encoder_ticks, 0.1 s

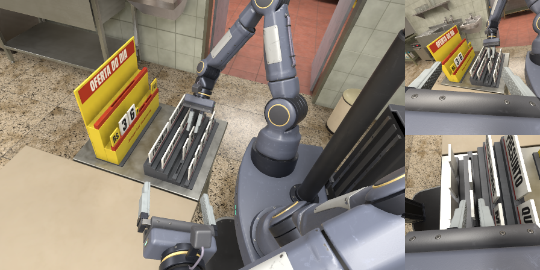R joints 32 23 2 121 31 45 45, 359 -223 106, 12 66 -74, 98 -18 0, 20. L joints 40 -2 3 117 55 93 31, 336 210 367, 25 -95 -19, -92 -16 -37, 110. Torso joints 543. Base. Camera 287 468 829, 3 -68 -73, -99 -13 8
2418,2312,2075,3429,2402,2556,2557,20,2498,2030,2086,3380,2668,3101,2396,110,543,0,0,2048

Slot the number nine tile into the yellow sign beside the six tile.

2421,2321,2076,3429,2407,2551,2548,0,2498,2030,2085,3380,2668,3101,2396,110,543,0,0,2048
